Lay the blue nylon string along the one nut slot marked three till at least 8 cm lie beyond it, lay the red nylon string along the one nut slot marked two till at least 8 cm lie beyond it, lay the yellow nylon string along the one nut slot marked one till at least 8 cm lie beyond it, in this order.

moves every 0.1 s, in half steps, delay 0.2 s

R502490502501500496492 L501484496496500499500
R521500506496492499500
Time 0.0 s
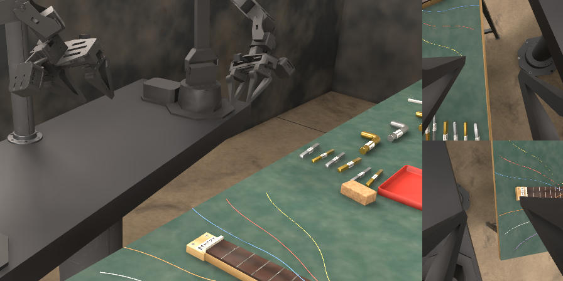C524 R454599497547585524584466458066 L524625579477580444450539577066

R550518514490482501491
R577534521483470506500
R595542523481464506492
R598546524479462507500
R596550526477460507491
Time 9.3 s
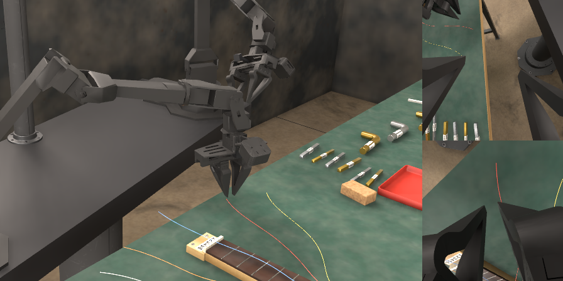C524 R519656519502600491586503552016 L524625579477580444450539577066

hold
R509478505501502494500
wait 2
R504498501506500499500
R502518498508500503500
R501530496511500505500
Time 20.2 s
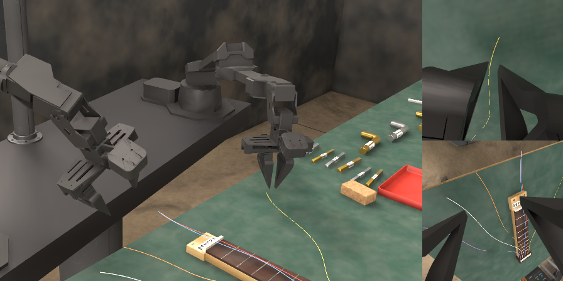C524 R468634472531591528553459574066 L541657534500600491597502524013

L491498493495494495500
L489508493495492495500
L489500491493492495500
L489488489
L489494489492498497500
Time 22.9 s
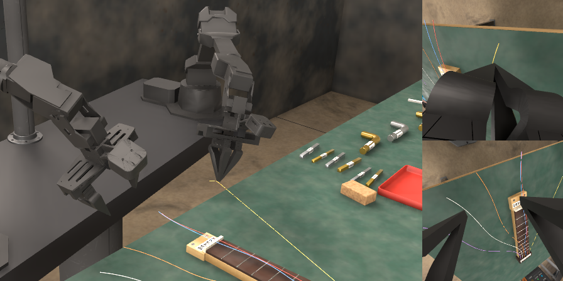C524 R468634472531591528553459574066 L509648522485591462575535555000

L394480408467474526500
L407480415471476524500
L423480429474482517500
L444476451481490512500
hold
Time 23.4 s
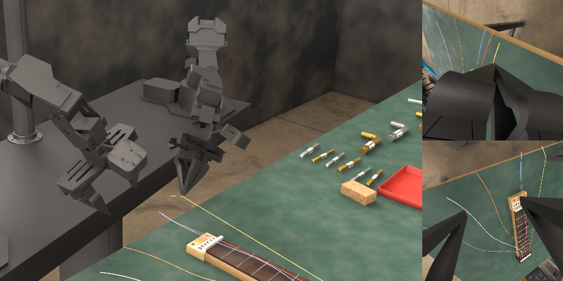C524 R468634472531591528553459574066 L492649507481580443554557562000

hold
hold
hold
L479474493494504501500
L481482492496506500500
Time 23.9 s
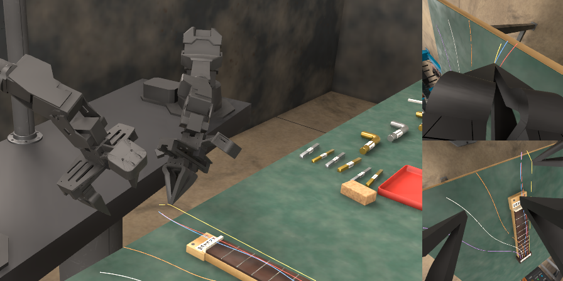C524 R468634472531591528553459574066 L488650501480576438548562562000

L483490492
L485494492498506502500
L489496493
L491498495
L494484499
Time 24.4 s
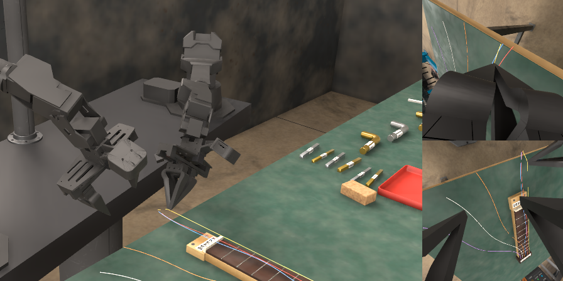C524 R468634472531591528553459574066 L487654501479577440549561562000

L496476502492502501500
L501468506
L501450506
L499438506
L499438506
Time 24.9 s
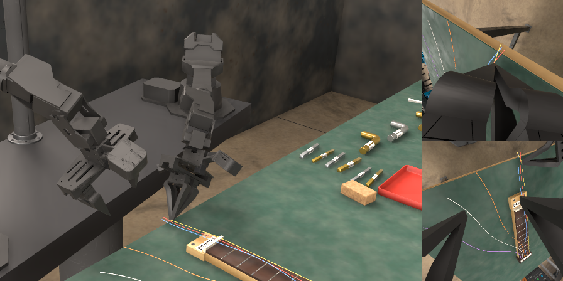C524 R468634472531591528553459574066 L489660503479578442549560563000

hold
hold
hold
hold
hold
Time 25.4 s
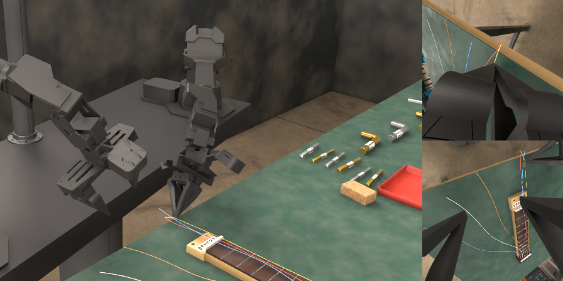C524 R468634472531591528553459574066 L490659504479578441549561563000

hold
L489440493490502499522
hold
hold
hold
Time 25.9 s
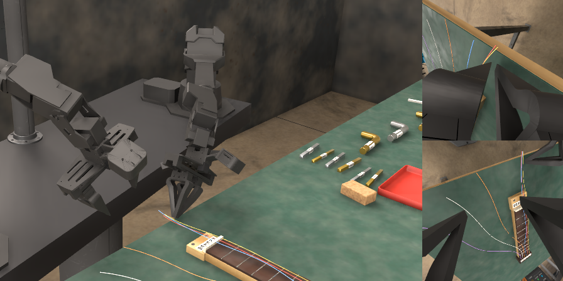C524 R468634472531591528553459574066 L490660504479578441549561563020

L491436495
L497418510
L503394528490502501520
L514366545
L523350554488500501527
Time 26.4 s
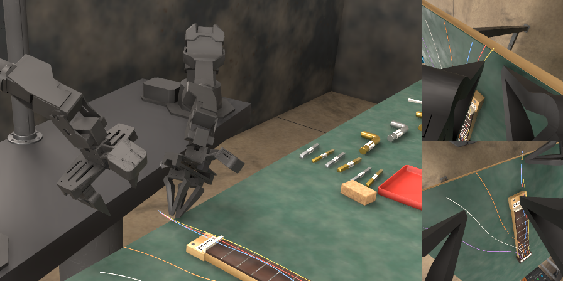C524 R468634472531591528553459574066 L490658507478579442550560563040

L531354559
L533368554490498499500
L525396539
L515422522
hold
